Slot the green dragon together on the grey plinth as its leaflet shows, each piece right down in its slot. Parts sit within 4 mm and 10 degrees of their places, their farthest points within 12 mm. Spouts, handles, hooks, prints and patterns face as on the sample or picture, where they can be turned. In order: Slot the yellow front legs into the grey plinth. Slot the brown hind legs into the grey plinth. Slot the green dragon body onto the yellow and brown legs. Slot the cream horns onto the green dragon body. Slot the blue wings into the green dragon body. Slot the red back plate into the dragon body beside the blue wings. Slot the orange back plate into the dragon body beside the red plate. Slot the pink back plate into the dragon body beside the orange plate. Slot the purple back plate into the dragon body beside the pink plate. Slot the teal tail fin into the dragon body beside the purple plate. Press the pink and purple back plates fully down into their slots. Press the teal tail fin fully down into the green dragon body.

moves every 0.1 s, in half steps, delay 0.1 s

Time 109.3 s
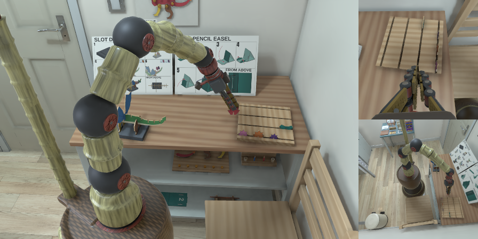C541 R544706507548588501501501400003e461590432

R399478496496464514500
R399480496496464516500
R398484494498464513500
R398484494497464511500
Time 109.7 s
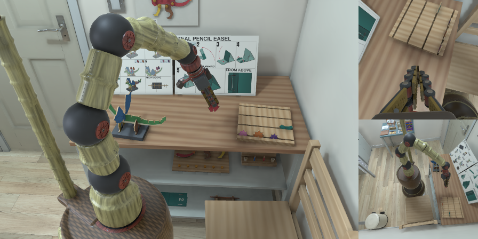C541 R523700506539591511527500404003e451584421

R396486492496464509500
R395488495496464507500
R395490495499462504500
R395490495501462502500
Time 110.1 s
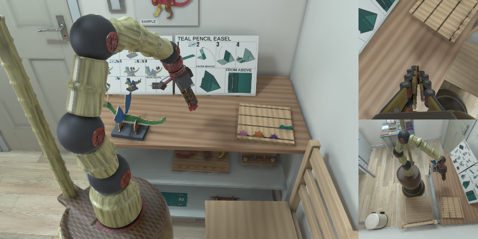C541 R501698505531593518551500414003e443580410

R396490492504462499500
R396492494505464496500
R401492495507464496500
R403492496509466495500
